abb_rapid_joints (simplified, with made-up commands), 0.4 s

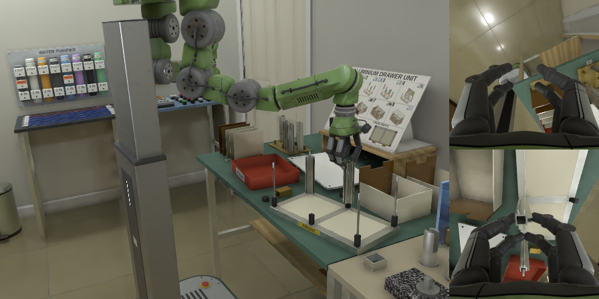R joints 46 -14 76 43 131 133 -102, 380 -505 169, 0 0 -100, -99 -13 0, 21, tips 18 -19 146, 18 18 147, -18 7 143, -18 -6 143. L joints 38 -20 89 43 120 148 -131, 403 451 239, 0 0 -100, 85 -53 0, 40, tips 18 28 147, 18 -28 147, -18 -28 147, -18 27 146. Torso joints 822. Base. Camera -483 -1424 621, 42 85 -30, 88 -46 -6
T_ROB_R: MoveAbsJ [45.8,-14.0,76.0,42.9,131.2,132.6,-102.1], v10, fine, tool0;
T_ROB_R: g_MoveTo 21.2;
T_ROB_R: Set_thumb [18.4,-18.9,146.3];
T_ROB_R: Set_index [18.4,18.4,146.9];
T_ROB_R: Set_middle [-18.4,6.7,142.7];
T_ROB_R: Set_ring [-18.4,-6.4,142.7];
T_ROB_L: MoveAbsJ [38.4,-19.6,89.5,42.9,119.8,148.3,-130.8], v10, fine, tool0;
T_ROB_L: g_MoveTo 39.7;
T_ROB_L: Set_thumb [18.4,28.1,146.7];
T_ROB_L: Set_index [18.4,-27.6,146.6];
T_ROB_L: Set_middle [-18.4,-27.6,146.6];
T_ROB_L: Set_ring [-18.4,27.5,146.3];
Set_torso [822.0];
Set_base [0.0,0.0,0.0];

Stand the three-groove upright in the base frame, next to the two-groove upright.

T_ROB_R: MoveAbsJ [45.1,-13.4,73.0,43.4,132.2,129.8,-99.8], v50, fine, tool0;
T_ROB_R: g_MoveTo 6.4;
T_ROB_R: Set_thumb [18.4,-9.9,143.4];
T_ROB_R: Set_index [18.4,4.4,141.9];
T_ROB_R: Set_middle [-18.4,6.7,141.7];
T_ROB_R: Set_ring [-18.4,-4.4,141.7];
T_ROB_L: MoveAbsJ [38.5,-19.6,89.5,42.9,119.8,148.3,-130.8], v10, fine, tool0;
T_ROB_L: g_MoveTo 39.5;
T_ROB_L: Set_thumb [18.4,27.8,146.2];
T_ROB_L: Set_index [18.4,-28.0,146.4];
T_ROB_L: Set_middle [-18.4,-28.0,146.4];
T_ROB_L: Set_ring [-18.4,27.8,146.1];
Set_base [-0.1,0.1,0.0];
